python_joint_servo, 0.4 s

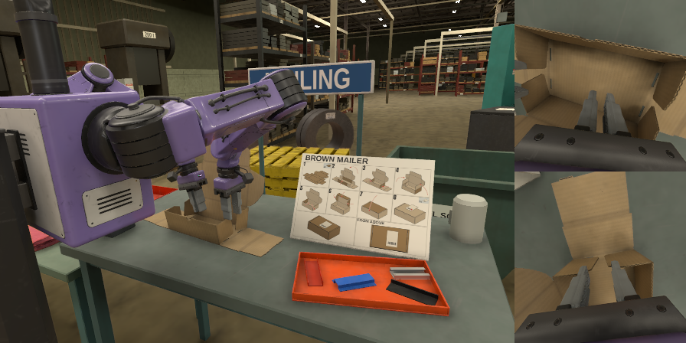R joints 104 22 57 99 -62 -72 1, 475 -59 81, 4 0 -100, -100 -1 -4, 37. L joints 118 22 35 103 -42 -37 57, 475 88 69, 1 -27 -96, -1 96 -27, 15. Torso joints 832. Base. Camera -247 -693 476, 78 57 -27, 58 -81 -4
right.servo_j([1.814, 0.379, 1.003, 1.720, -1.084, -1.249, 0.017])
right.gripper.move(0.037)
left.servo_j([2.053, 0.376, 0.610, 1.794, -0.737, -0.653, 1.000])
left.gripper.move(0.015)
torso.move(0.832)
base.move(0.000, 0.000, 0.000)

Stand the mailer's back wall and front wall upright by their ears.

right.servo_j([1.783, 0.370, 0.999, 1.688, -1.085, -1.243, -0.010])
right.gripper.move(0.039)
left.servo_j([2.239, 0.348, 0.479, 1.860, -0.714, -0.851, 1.087])
left.gripper.move(0.056)
